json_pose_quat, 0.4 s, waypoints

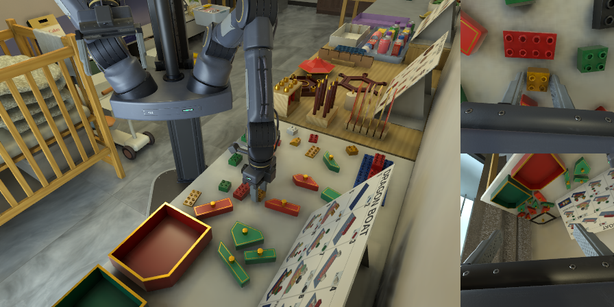R 494 -52 437, 63 12 -77, -19 98 0, 110. L 524 275 20, -1 0 -100, -75 66 1, 39. Base. Camera 1154 158 692, -78 4 -63, 8 100 -3
{"right": {"position": [0.494, -0.052, 0.437], "rotation": [0.337, -0.091, 0.937, 0.032], "gripper": 0.110}, "left": {"position": [0.524, 0.275, 0.020], "rotation": [0.003, 0.411, -0.912, -0.002], "gripper": 0.039}, "base": [0.000, 0.000, 0.000]}

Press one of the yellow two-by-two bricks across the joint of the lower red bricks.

{"left": {"rotation": [0.003, 0.412, -0.911, -0.001], "gripper": 0.000}}
